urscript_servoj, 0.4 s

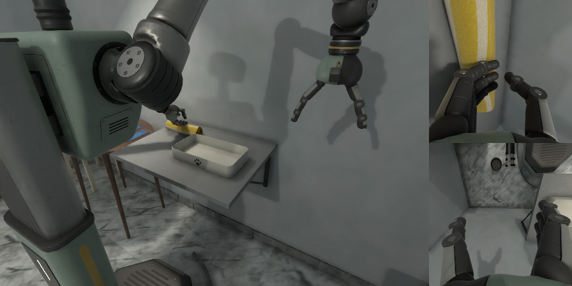R joints 140 3 97 111 59 42 57, 311 -579 1145, 0 0 -100, 0 100 0, 126, tips 0 -75 145, 23 74 147, 0 74 147, -23 74 147. L joints 75 43 -102 98 -22 -45 -69, 701 165 880, 77 -9 -63, 63 -9 77, 10, tips 0 16 145, 23 -11 146, 0 -11 145, -23 -11 145. Torso joints 744. Base. Camera -263 -568 1338, 78 42 -46, 47 -88 -2
servoj([2.4494, 0.0481, 1.6922, 1.9425, 1.0221, 0.7411, 0.9901]) # right
rq_move(0) # right
set_thumb([0.000, -0.075, 0.145]) # right
set_index([0.023, 0.074, 0.147]) # right
set_middle([0.000, 0.074, 0.147]) # right
set_ring([-0.023, 0.074, 0.147]) # right
servoj([1.3064, 0.7452, -1.7723, 1.7084, -0.3817, -0.7821, -1.2026]) # left
rq_move(235) # left
set_thumb([0.000, 0.016, 0.145]) # left
set_index([0.023, -0.011, 0.146]) # left
set_middle([0.000, -0.011, 0.145]) # left
set_ring([-0.023, -0.011, 0.145]) # left
set_torso([0.744])
set_base([0.000, 0.000, 0.0000])

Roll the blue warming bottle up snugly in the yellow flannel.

servoj([2.4487, 0.0486, 1.6944, 1.9398, 1.0220, 0.7419, 0.9930]) # right
servoj([1.3062, 0.6663, -1.8819, 1.5533, -0.0444, -0.7461, -1.3683]) # left
rq_move(218) # left
set_thumb([0.000, 0.017, 0.145]) # left
set_index([0.023, -0.019, 0.148]) # left
set_middle([0.000, -0.020, 0.147]) # left
set_ring([-0.023, -0.019, 0.148]) # left
